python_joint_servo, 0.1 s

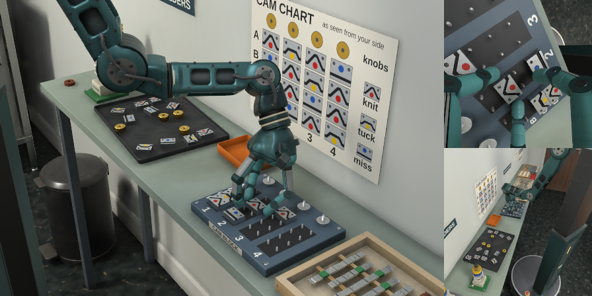R joints -13 16 71 -33 -74 -148, 445 -5 45, -32 -26 -91, -89 40 20, 51, tips 0 -36 152, 26 15 151, -30 17 152. Torso joints 824. Base. Camera 462 -976 729, -7 86 -50, 100 7 -1
arm.servo_j([-0.219, 0.277, 1.235, -0.568, -1.300, -2.579])
arm.gripper.move(0.051)
arm.move_thumb(0.000, -0.036, 0.152)
arm.move_index(0.026, 0.015, 0.151)
arm.move_middle(-0.030, 0.017, 0.152)
torso.move(0.824)
base.move(0.000, 0.000, 0.000)

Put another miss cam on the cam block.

arm.servo_j([-0.219, 0.277, 1.234, -0.568, -1.300, -2.578])
arm.gripper.move(0.053)
arm.move_thumb(0.000, -0.035, 0.152)
arm.move_index(0.029, 0.017, 0.152)
arm.move_middle(-0.030, 0.017, 0.153)
